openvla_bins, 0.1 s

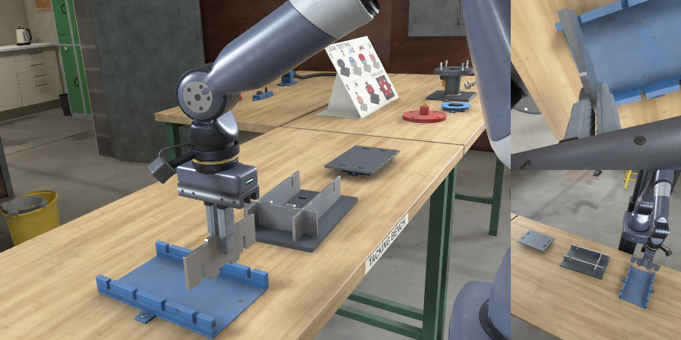R -48 107 725, 6 94 32, -83 -14 55, 6. Base. Camera 440, -6 -94 -32

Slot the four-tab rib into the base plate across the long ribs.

133 118 136 129 138 132 0 128 128 128
